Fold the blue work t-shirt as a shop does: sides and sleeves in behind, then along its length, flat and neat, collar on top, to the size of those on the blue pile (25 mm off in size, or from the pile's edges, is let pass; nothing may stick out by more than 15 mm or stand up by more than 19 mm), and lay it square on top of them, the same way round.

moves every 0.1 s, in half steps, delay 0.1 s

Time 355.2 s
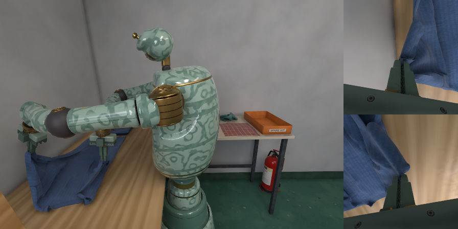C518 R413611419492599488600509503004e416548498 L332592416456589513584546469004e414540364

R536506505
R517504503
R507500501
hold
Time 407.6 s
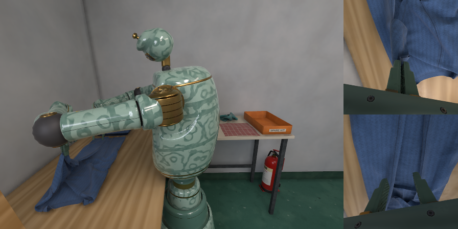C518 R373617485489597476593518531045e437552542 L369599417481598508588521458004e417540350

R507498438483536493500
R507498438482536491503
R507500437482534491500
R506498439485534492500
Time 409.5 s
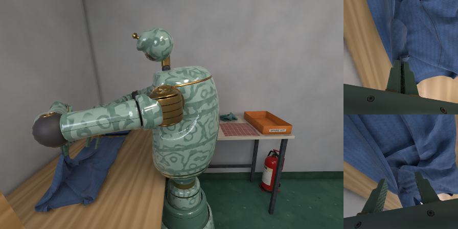C518 R376616459481589460596508472051e433557536 L369599417481598508588521458004e417540350

R513498480490532507503
R512500479488536508500
R509498478487536509500
R509498478487536509500
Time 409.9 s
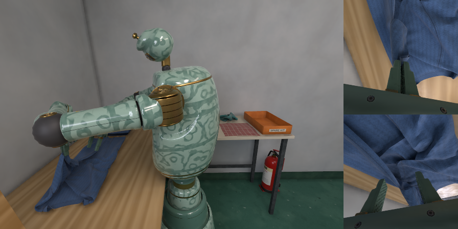C518 R378616455467585460586510451054e436560537 L369599417481598508588521458004e417540350

R508498476488536508500e505522491
R506498477488536508500
R504500476488534508503
R504500476488536508500
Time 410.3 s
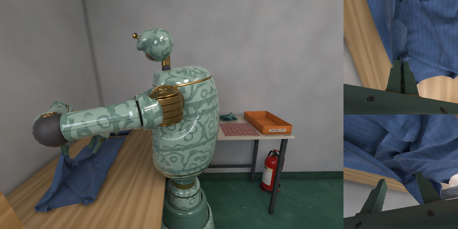C518 R380615450452580463570509430054e437565536 L369599417481598508588521458004e417540350

R501498475487536509500
R501500475489536510500
R498502474493536508500
R497502472495536509500
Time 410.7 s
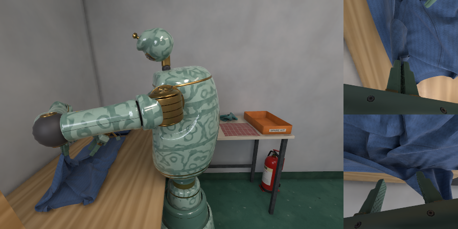C518 R380616445439573470550506413057e438573530 L369599417481598508588521458004e417540350

R496504473494538510500
R494504474494538510500
R493504472494538510500
R490506471495536509500e504534427
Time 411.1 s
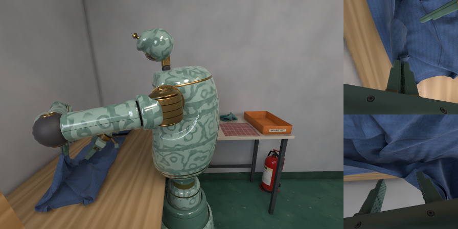C518 R379616440429568485524504403057e438583517 L369599417481598508588521458004e417540350

R490506471495536509500e503528425
R492506475495532509500
R494504479497526508500
R495504485498518505500
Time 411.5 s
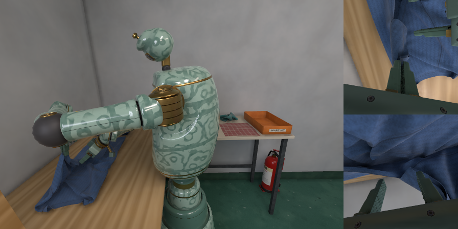C518 R376618434423564502499502400057e439589502 L369599417481598508588521458004e417540350

R495502489497512504500
hold
R501500497500502500500
hold
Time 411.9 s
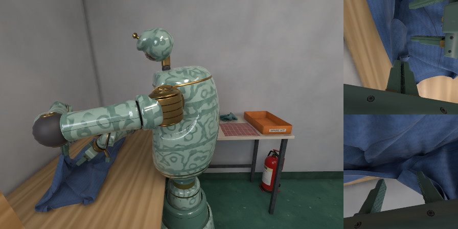C518 R375618432422562509489500401057e440591495 L369599417481598508588521458004e417540350

hold
hold
hold
R501498502
hold
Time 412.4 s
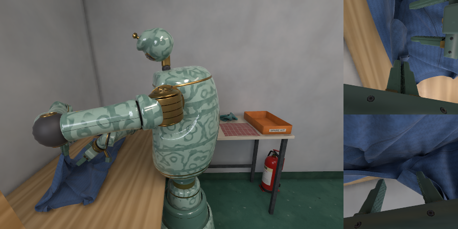C518 R375619431422562509488500401057e440591495 L369599417481598508588521458004e417540350

R501500502
hold
R500500500
hold
R495510498498500501503
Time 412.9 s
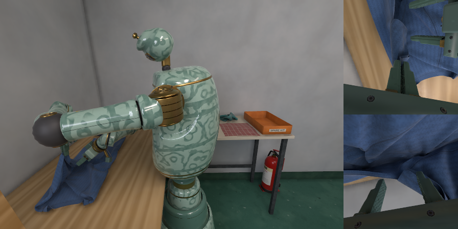C518 R375619432422562509489500401057e440591495 L369599417481598508588521458004e417540350

R485532496
R470540497
R457534499e479482488
R461518502500500500488e479480493
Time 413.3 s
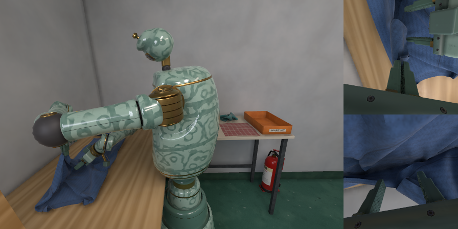C518 R371625431422562509488500401060e439590494 L369599417481598508588521458004e417540350

R479506503500500500500
R497498504500500500484 L503498501
R503496505
R503496505500500500488
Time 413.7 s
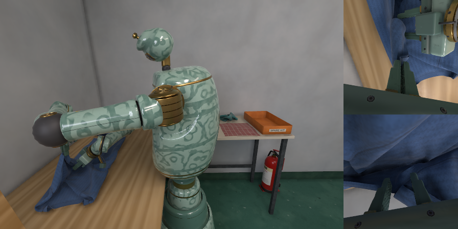C518 R367627432422562509488500401036e437588493 L369599418481598508588521458004e417540350

R501498506
R501498506500500500490
R503498505500500500490
R503498505500500500493
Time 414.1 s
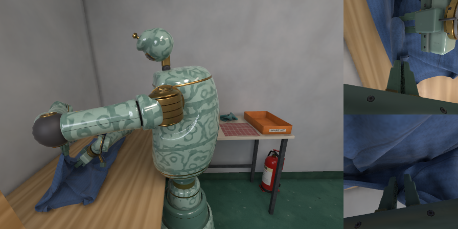C518 R367626433422562509488500401014e437588495 L369599418481598508588521458004e417540350

R503498505500500500493
R501496506500500500495
R501496506
R503496505
